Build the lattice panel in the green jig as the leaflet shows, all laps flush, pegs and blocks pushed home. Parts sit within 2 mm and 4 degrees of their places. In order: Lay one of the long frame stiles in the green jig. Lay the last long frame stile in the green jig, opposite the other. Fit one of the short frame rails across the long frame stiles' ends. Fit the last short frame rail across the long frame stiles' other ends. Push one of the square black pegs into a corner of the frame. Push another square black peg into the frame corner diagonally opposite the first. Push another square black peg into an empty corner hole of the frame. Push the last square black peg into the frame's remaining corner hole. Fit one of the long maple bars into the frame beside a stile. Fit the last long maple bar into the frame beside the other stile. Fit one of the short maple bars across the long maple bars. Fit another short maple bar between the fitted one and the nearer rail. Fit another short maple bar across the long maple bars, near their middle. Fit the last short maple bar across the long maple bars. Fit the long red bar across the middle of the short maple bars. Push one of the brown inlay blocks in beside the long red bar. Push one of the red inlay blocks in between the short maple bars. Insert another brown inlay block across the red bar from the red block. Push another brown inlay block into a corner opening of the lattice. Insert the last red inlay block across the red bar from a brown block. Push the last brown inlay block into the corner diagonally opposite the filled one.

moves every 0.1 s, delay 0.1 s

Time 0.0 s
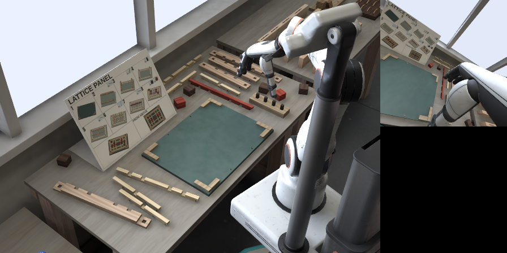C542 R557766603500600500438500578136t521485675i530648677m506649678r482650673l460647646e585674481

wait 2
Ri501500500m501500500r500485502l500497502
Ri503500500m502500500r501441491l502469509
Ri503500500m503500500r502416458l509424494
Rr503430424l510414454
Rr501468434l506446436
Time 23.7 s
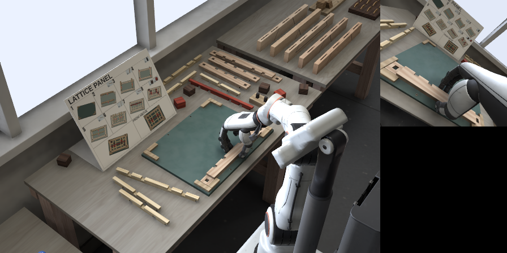C542 R539825576499600500422499563037t521536676i534595678m509595678r486560579l469560572e570713468

Rt500498500r500497510l501497508
Rr500498507l500499505
Rr500500505l500500505
Rr500500503l500500502
Rr500500503l500500502
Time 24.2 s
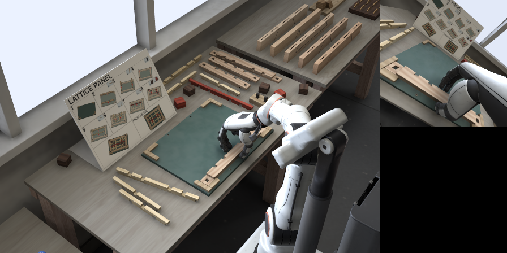C542 R539825576498600500422499563046t521533676i534600678m509600678r486557590l469557580e570713468

Rr500500503l501500502
Rl501500502
R500498499
R500494499l500499501
R500487500l500499501
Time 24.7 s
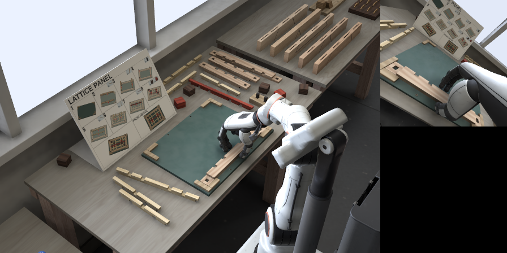C542 R539825576498600500422499563046t521533676i534600678m509600678r486557593l470557584e570713468

R501479500
R501474500
R500475500
R500480500
R500487500
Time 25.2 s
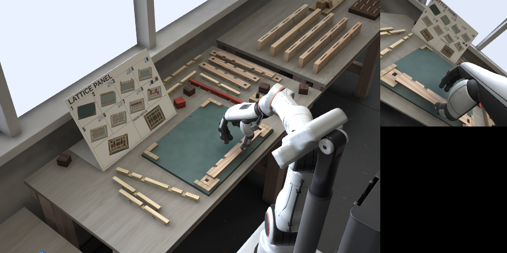C542 R539813576498600500422498563046t521533676i534600678m509600678r486557593l469556584e570714463

R500493500
hold
hold
hold
B500498500
B500490500
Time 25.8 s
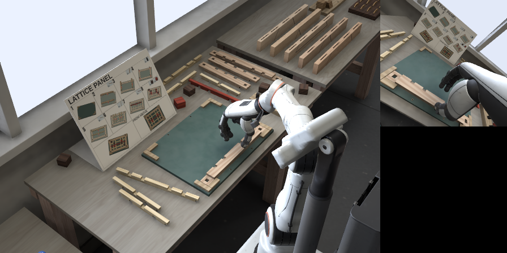C542 R539811576498600500422499563046t521533676i534600678m509600678r486557593l469556584e570714461

B500479500
B500468501
B500459501
B499451501
B499445501
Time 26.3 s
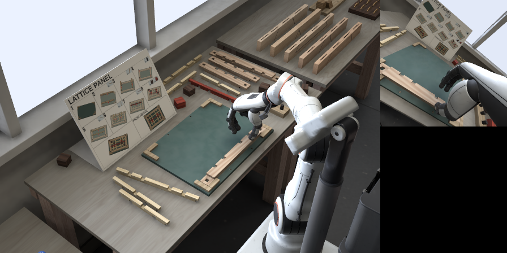C542 R549811588499600500422499562046t521533676i534600678m509600678r486557593l469556584e578714471

R501500500500500500500 B500439501
B500436501
R500500501 B499434501
B499434501
B500434501
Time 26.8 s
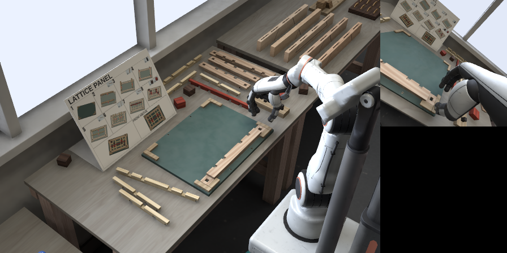C542 R570811614499600500422499562046t521533676i534600678m509600678r486557593l469556584e599714497

B500438501
B499443501
B499451501
B500459501
B500468500
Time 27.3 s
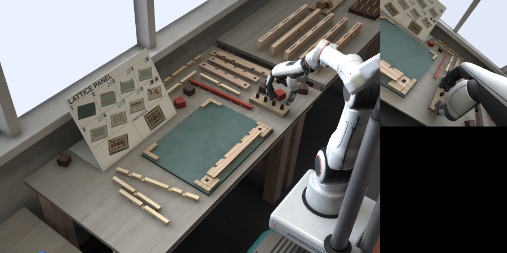C542 R589811638499600500421499562046t521533676i534600678m509600678r486557593l469556584e620714521

B500478500
B500490500
hold
hold
hold
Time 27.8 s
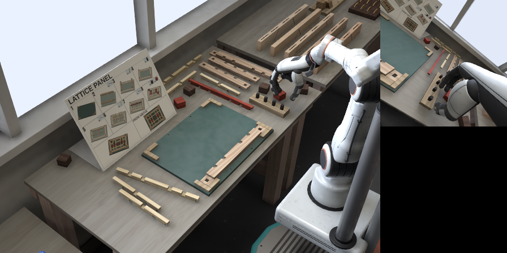C542 R594811644499600500421499562046t521533676i534600678m509600678r486557593l469556584e626714529

hold
R499500503500502500500
R497499507500504500500
R494499514500508500500
R492500521500511500500
R489500527501514500500
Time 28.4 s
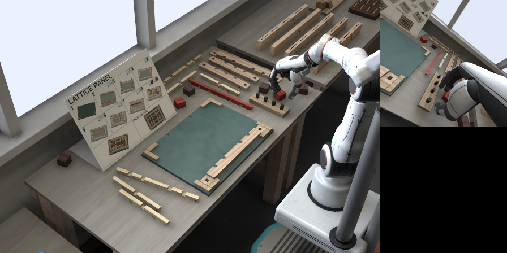C542 R593811647499600500426499567046t521533676i534600678m509600678r486557593l469556584e626713531

R488499530501517500500
R487499532501519500500
R487499532501518500500
R486498533502518500500
R487498532502518500500
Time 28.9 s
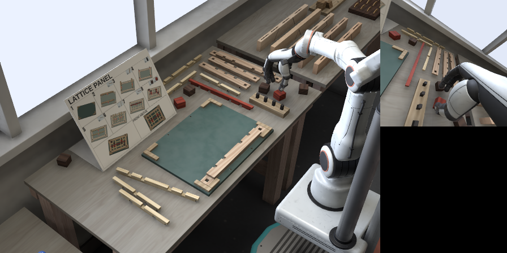C542 R586811663499600498449501586046t521533676i534600678m509600678r486557593l469556584e626713541

R487498532502518500500
R487499533502518499500
R486499533502518499500
R486499533502518500500
R487498532502518500500
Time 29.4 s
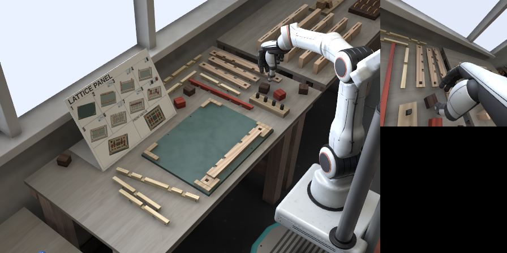C542 R579811680499600499481501598046t521533676i534600678m509600678r486557593l469556584e621714556

R487499533502519499500
R488499533501519499500
R487499532501518499500
R487498532502518499500
R487499532502518499500
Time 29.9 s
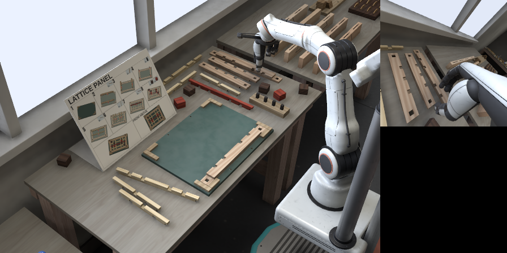C542 R572811698499600499516501599046t521533676i534600678m509600678r486557593l469556584e612720573

R488499533501518500500
R488500533501518500500
R488503532501517499500
R488507529501516499500
R490512523500513500500
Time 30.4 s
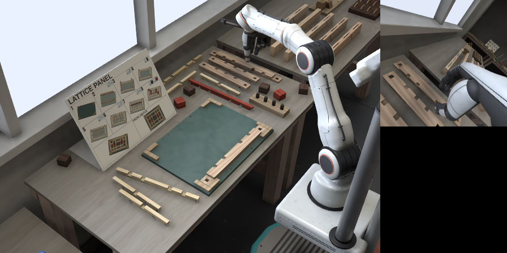C542 R565812716500600500548500588046t521533676i534600678m509600678r486557593l469556584e600733592

R493516516500510500500
R497514509501505500500
R499510503501502500500
R500503500
hold
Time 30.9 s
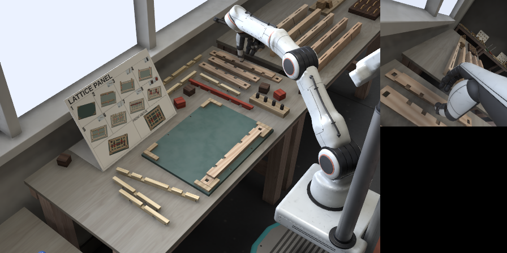C542 R562819724500600500561500579046t521533676i534600678m509600678r486557593l469556584e594746603

hold
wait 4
R501498499
hold
hold
hold
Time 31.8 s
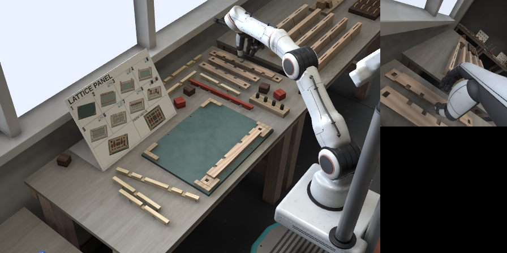C542 R562819724500600500561500579046t521533676i534600678m509600678r486557593l469556584e594746603

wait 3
R500502498
R499506498
R499512498500500499500
R499515497
R499517498
R500514499500499500500
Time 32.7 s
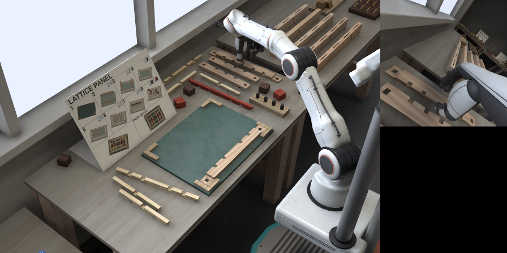C542 R561824723501600500561500579046t521533676i534600678m509600678r486557593l469556584e593747603

R501511499
R501506499
R500502499
hold
hold
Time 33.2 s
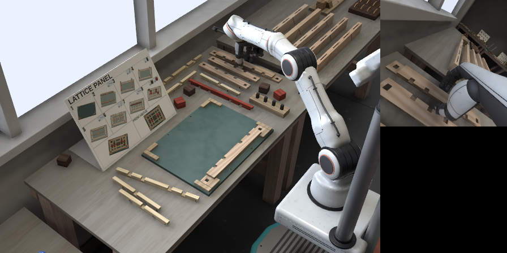C542 R561829723501600500561500580045t521533676i534600678m509600678r486557593l469556584e593747603

hold
Rt500504500i500495500m500495500
hold
R501499499t500504500i500495500m500495500
Rt500503500i500495500m500495500
Rt500503500i500495500m500495500
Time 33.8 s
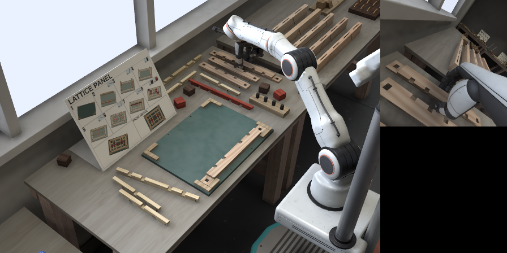C542 R561829723501600500561500580036t521537676i534594678m509594678r486557593l469556584e593747603

Rt500503500i500495500m500494500
Rt500504499i499499499m500498499
Rt501510498i499497499m500497498r500500496l501501496
Rt501516496i499495498m500495497
Rt501514496r500500496
Rt501515496i499492498m500492497r499500496l501501497
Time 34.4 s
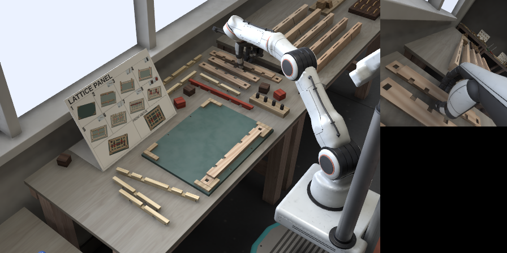C542 R561829723501600500561500580032t521539676i533592678m509592678r486557590l470557581e593747603

Rt501514497r499500496l501501497
Rr500501496l500501497
Rr500501496l500501497
hold
R500496499r500501496l500501497
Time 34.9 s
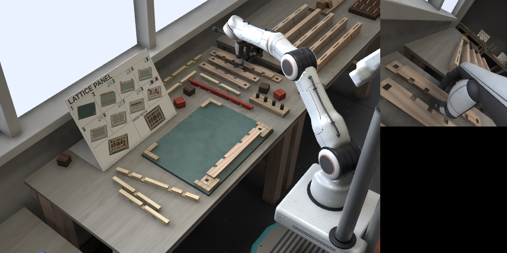C542 R561829723501600500561500580031t521539676i533591678m509592678r486558585l470558577e593747603

R500491499
R500481498r500501497l500501497
R500471497r499502498
R499466488500497500500
R498469474500493500500
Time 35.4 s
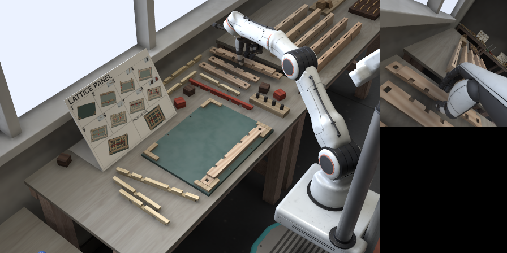C542 R561822723501600500561500580031t521539676i533591678m509591678r486559580l469560573e594746602

R496474461500489500500
R495483453500486500500
R495492449499485500500
R494497446499485500500
R494498446499485500500
